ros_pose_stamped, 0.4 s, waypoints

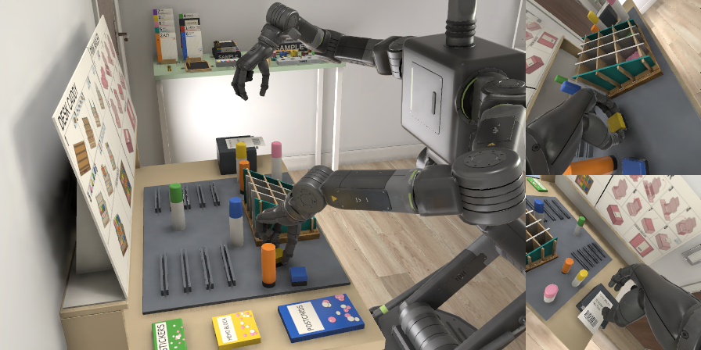R 453 -303 240, -1 0 -100, 96 26 0, 40, tips 15 19 124, 24 74 126, 6 74 125, -10 40 66, -22 39 60. L 491 188 34, 17 6 -98, -32 95 0, 31, tips 15 -23 124, 24 -68 126, 6 -69 126, -10 -40 66, -21 -40 59. Base. Camera 693 1106 676, -17 -88 -44, -98 19 -2
right_pose: {position: {x: 0.4529, y: -0.3031, z: 0.2402}, orientation: {x: -0.607, y: -0.795, z: 0.001, w: 0.002}}
right_gripper: {position: 0.0402}
right_thumb: {thumb_x: 0.0152, thumb_y: 0.0191, thumb_z: 0.1241}
right_index: {index_x: 0.0239, index_y: 0.0744, index_z: 0.1255}
right_middle: {middle_x: 0.0064, middle_y: 0.0742, middle_z: 0.1250}
right_ring: {ring_x: -0.0099, ring_y: 0.0402, ring_z: 0.0657}
right_little: {little_x: -0.0216, little_y: 0.0392, little_z: 0.0596}
left_pose: {position: {x: 0.4911, y: 0.1875, z: 0.0335}, orientation: {x: -0.164, y: 0.982, z: 0.015, w: 0.087}}
left_gripper: {position: 0.0310}
left_thumb: {thumb_x: 0.0152, thumb_y: -0.0227, thumb_z: 0.1244}
left_index: {index_x: 0.0243, index_y: -0.0682, index_z: 0.1257}
left_middle: {middle_x: 0.0059, middle_y: -0.0691, middle_z: 0.1255}
left_ring: {ring_x: -0.0098, ring_y: -0.0403, ring_z: 0.0658}
left_little: {little_x: -0.0210, little_y: -0.0396, little_z: 0.0593}
base: {forward: 0.0000, left: 0.0000, turn_left: 0.000}

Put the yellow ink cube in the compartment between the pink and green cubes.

right_pose: {position: {x: 0.4528, y: -0.3030, z: 0.2404}, orientation: {x: -0.607, y: -0.795, z: 0.001, w: 0.002}}
right_gripper: {position: 0.0408}
right_thumb: {thumb_x: 0.0154, thumb_y: 0.0188, thumb_z: 0.1245}
right_index: {index_x: 0.0238, index_y: 0.0740, index_z: 0.1255}
right_middle: {middle_x: 0.0065, middle_y: 0.0742, middle_z: 0.1250}
right_ring: {ring_x: -0.0099, ring_y: 0.0403, ring_z: 0.0653}
right_little: {little_x: -0.0208, little_y: 0.0387, little_z: 0.0596}
left_pose: {position: {x: 0.4911, y: 0.1872, z: 0.0338}, orientation: {x: -0.163, y: 0.983, z: 0.015, w: 0.088}}
left_gripper: {position: 0.0136}
left_thumb: {thumb_x: 0.0167, thumb_y: -0.0413, thumb_z: 0.1195}
left_index: {index_x: 0.0229, index_y: -0.0593, index_z: 0.1232}
left_middle: {middle_x: 0.0059, middle_y: -0.0610, middle_z: 0.1227}
left_ring: {ring_x: -0.0098, ring_y: -0.0403, ring_z: 0.0633}
left_little: {little_x: -0.0210, little_y: -0.0396, little_z: 0.0573}
base: {forward: 0.0000, left: -0.0001, turn_left: 0.000}
